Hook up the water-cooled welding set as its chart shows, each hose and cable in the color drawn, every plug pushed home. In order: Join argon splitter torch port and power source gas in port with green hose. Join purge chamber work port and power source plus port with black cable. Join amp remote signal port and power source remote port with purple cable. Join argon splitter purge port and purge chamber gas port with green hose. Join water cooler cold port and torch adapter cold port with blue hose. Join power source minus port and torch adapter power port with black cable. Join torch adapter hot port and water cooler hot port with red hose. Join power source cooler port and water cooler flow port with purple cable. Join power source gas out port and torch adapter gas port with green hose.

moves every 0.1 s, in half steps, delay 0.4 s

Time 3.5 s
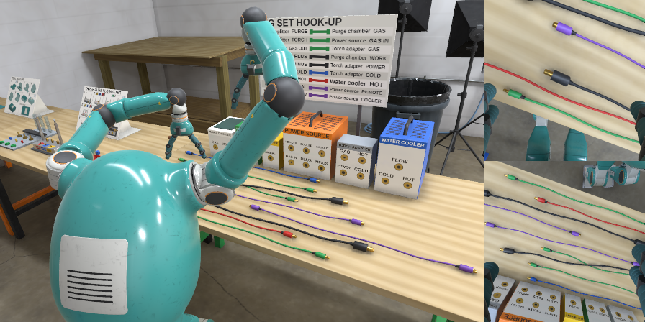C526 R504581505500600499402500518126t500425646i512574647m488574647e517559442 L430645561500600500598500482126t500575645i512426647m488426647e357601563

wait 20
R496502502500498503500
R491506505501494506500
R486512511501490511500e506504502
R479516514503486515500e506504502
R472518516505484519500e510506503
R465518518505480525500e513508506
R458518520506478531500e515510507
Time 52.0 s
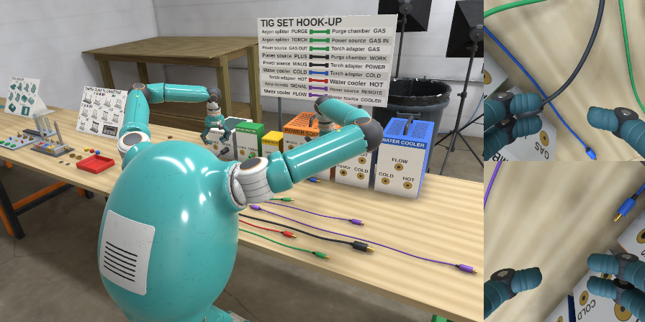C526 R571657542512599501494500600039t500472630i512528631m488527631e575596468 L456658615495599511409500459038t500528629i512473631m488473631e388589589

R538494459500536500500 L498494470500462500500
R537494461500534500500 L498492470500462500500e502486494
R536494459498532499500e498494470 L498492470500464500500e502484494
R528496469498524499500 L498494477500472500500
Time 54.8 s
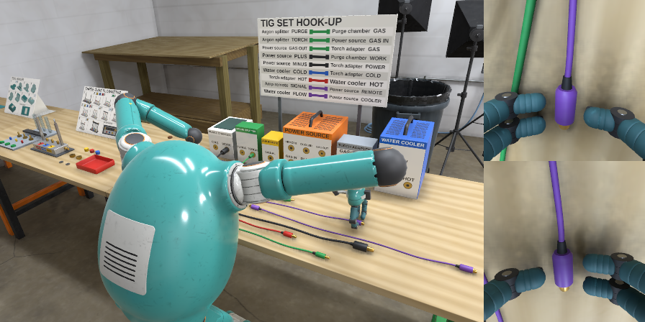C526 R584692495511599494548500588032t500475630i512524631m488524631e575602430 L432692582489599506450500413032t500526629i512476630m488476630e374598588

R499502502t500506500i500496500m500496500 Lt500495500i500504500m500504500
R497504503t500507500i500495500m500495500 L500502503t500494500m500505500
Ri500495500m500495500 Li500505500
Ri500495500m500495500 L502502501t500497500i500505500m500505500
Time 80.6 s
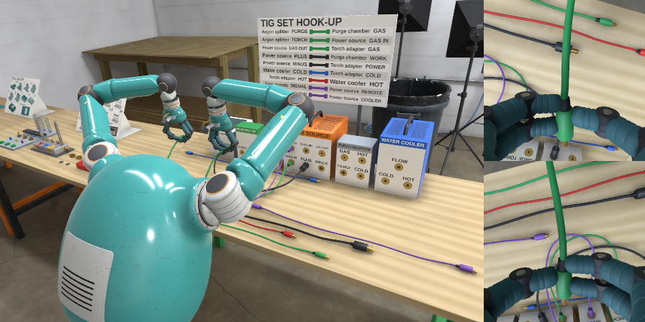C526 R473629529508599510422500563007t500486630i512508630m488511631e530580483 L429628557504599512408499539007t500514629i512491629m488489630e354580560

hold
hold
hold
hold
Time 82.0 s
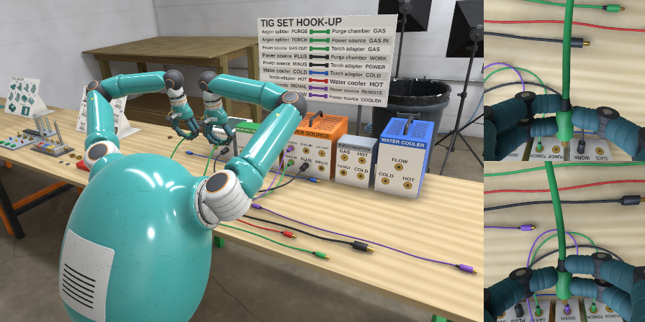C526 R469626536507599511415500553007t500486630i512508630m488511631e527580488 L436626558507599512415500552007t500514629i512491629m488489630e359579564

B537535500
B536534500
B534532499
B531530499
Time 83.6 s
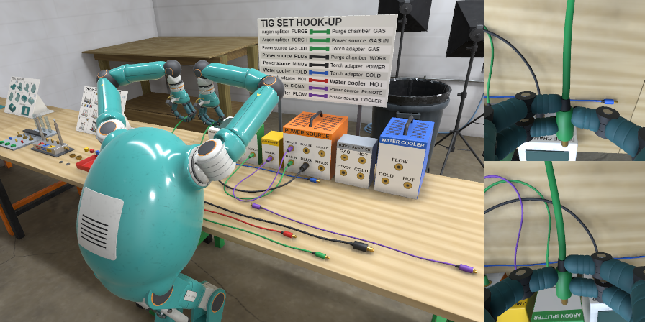C526 R459626587507599510415500553007t500486630i512508630m488511631e516580540 L426626609507599511415500553007t500514629i512490629m488489630e349579616

R505522509 L505522509
R511548522 L511548522499502502500
R518572532500498500500 L517572529499504502500
R523584539 L521586538498504499500
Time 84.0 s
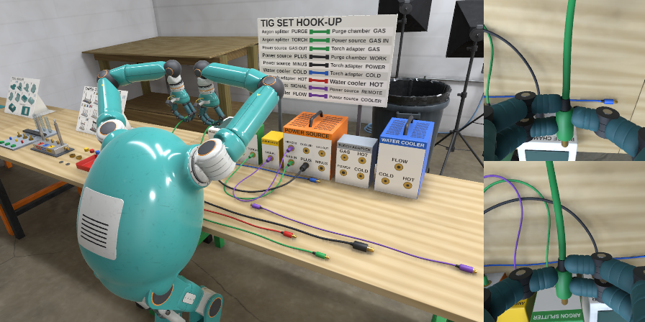C526 R459626587507599510415500553007t500486630i512508630m488511631e516580540 L426626609507599511415500553007t500514629i512490629m488489630e349579616

R523590539 L523592539498504499500e518536519
R523590539e507546513 L521590538499504502500e522530518
R523592539503498500500 L521590538499504502500
R523592539 L521592538500504500500
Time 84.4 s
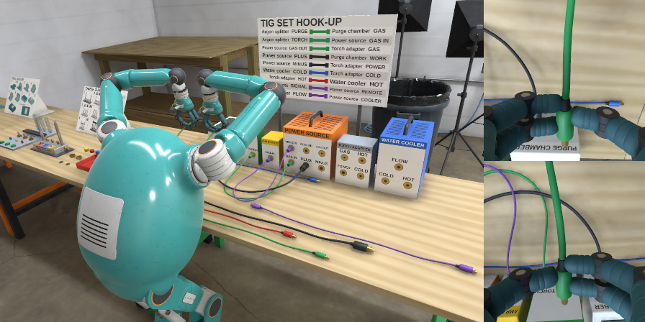C526 R461638592507599510415500552007t500486630i512508630m488511631e518586542 L428638614506599510416500554007t500514629i512490629m488489630e351582618

R522594536 L521594535498504499500
R519592534 L519592534
R520584532e494542513 L519584534e528536513
R520572532501498498500 L520572532
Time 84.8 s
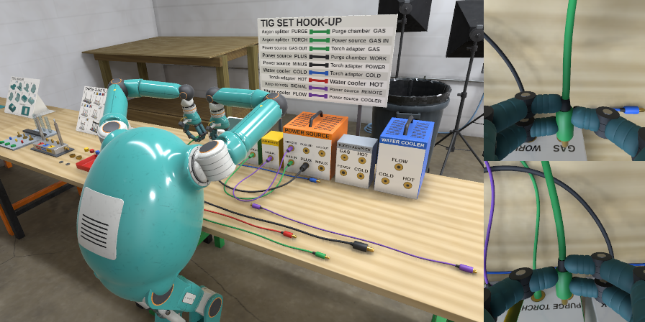C526 R466658600507599511414500552007t500486630i512508630m488511631e519596545 L433658622505599509417500556007t500514629i512490629m488489630e355590623

R524544537 L525544536
R524518537 L524520537
R515502525 L515502525
L505500509
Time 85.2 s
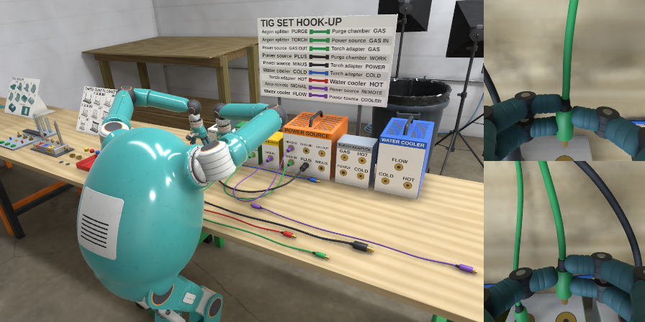C526 R471677608507599511414500551007t500486630i512508630m488512631e519608548 L437677630506600508418500558007t500514629i512490629m488489630e361599626

hold
R500500500
hold
hold
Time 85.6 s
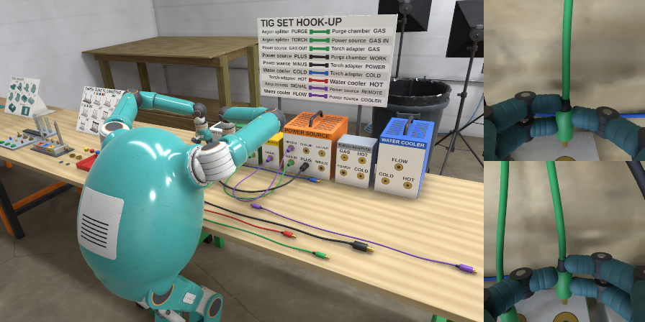C526 R475681614507599511414500551007t500486630i512508630m488512631e518612550 L441681636506600508418500558007t500514629i512490629m488489630e366603628

hold
R507496511500502500500 L505496509
R514496521 L512492520
R514498524 L514494521
R512500520 L512498517
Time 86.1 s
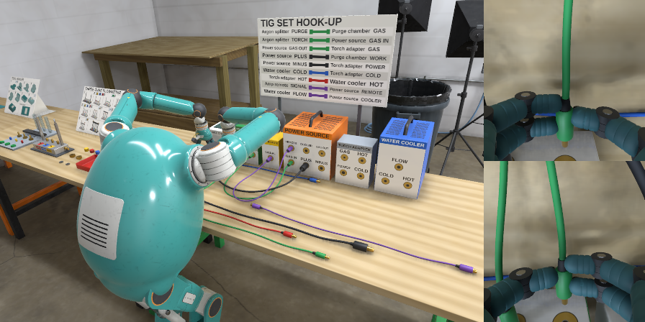C526 R475681614507599512414500551007t500486630i512508630m488512631e518612550 L441681636506599508418500558007t500514629i512490629m488489630e366604628

R512498517 L510500516
R510498516 L510500516503500500500
R509500515 L510500513
R508500512 L510500513
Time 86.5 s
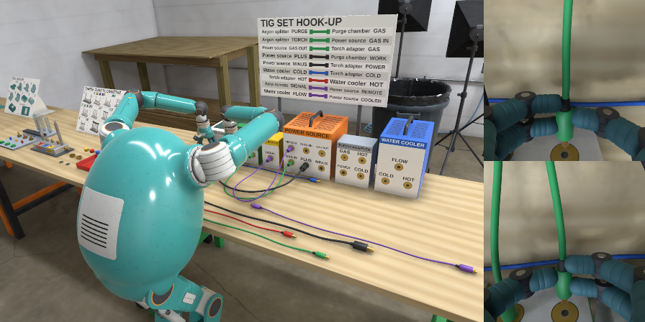C526 R477681618507599511414500551007t500486630i512508630m488512631e516613551 L443680640506599508418500558007t500514629i512490629m488489630e368604628

R510500513 L509500515
R512500520 L512498520
R514500521 L514498521e518498500
R515500523 L512500520e514496499
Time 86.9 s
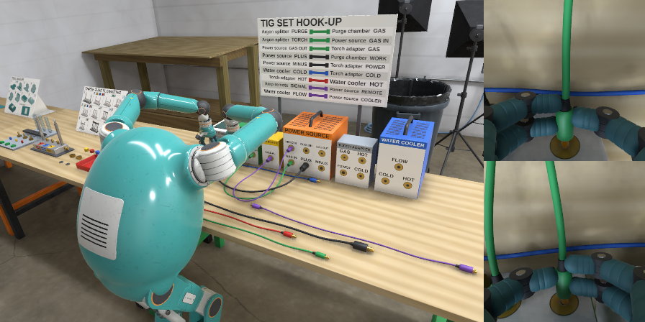C526 R479680621507599511414500551007t500486630i512508630m488511631e515613552 L446680643506599509418500558007t500514629i512490629m488489630e370605628

L512498517
hold
R505500507 L500498503
R500500500 L497498495
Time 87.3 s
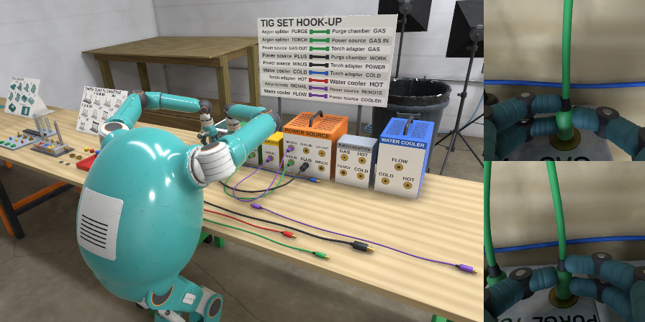C526 R481680624507599511414500551007t500486630i512508630m488511631e514614553 L447681645505599509418499558007t500514629i512490629m488489631e373605628

R498500499 L497498495
hold
R500500500
Lt500483489i500513493m500516491
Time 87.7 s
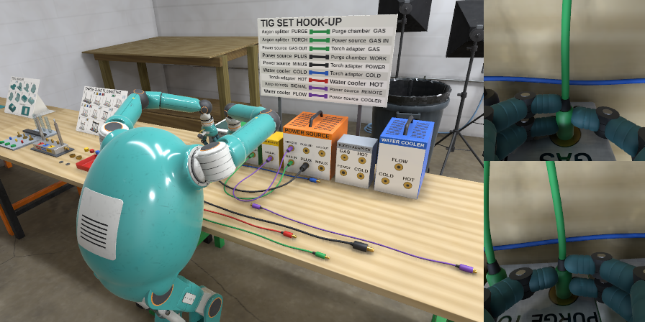C526 R481680624507599511414500551007t500486630i512508630m488511631e513614553 L447681646506599510418500558007t500514629i512490629m488489631e373605628

Rm500483491 Lt500484489
Rt500512491i500492494m500489493 Lt500489493i500507496m500510494
Rt500500498i500505499m500502498 Lt500501498i500496499m500498497
Rt500492499i500513500m500510499 Lt500509502i500488501m500490499
Rt500490501i500515501m500512500 Lt500511502i500487501m500489499
Rt500489501i500512501m500511501 Lt500511502i500489501m500489500
Rt500495500i500505500m500505500 Lt500504500i500495501m500495501
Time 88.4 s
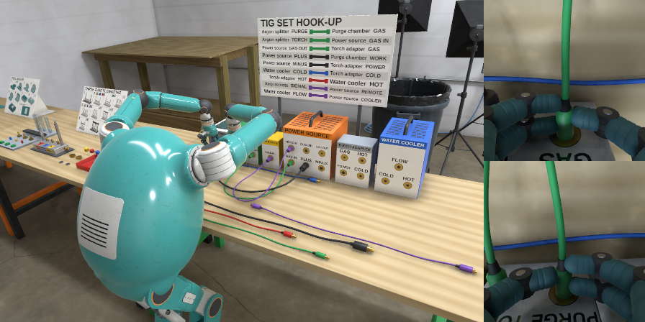C526 R481680624507599512414500551007t500486630i512508630m488511631e514614553 L447681646506599509418500558007t500514629i512490630m488488631e373605628

Rt500499500m500501500 Li500499500
Rt500501500 Lm500501500
Lm500501500
R498496499 L498496499
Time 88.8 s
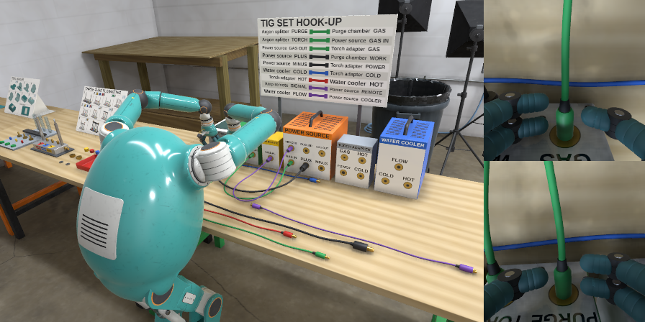C526 R481680624507599512414500551030t500476630i512522631m488522631e514614553 L447680646506599509418500558030t500525631i512478631m488477630e372604628

R495474493 L495476493
R491448485500502500500e506466492 L491454485500498500500
R486424479500506500500e506450489 L490450484500490500500
R485410475499512502500e504448488 L489460488500482500500
R484402472499516502500e503448487 L489468491500474500500
